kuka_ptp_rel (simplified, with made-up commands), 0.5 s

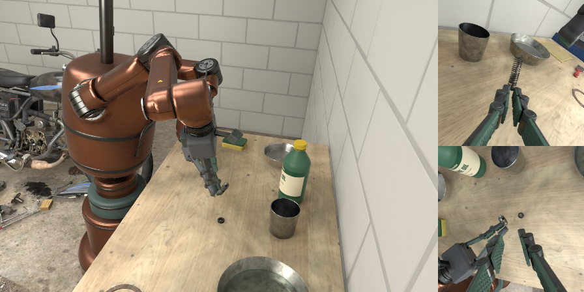R joints 130 32 118 73 63 104 100, 619 -498 206, 8 36 -93, 19 -92 -34, 31. L joints 109 8 -93 85 28 -40 101, 610 -415 86, 55 -70 -46, -72 -67 16, 8. Torso joints 287. Camera 782 -1191 713, -18 84 -51, 97 23 3

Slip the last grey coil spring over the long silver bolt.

R: PTP_REL {A1 1.59, A2 4.98, A3 -0.31, A4 -3.95, A5 -3.59, A6 0.98, A7 -0.36}
L: PTP_REL {A1 8.10, A2 10.86, A3 -3.49, A4 6.61, A5 26.61, A6 1.37, A7 -12.20}
L: GRIP(0.0)
SET_torso({t1 1.5})
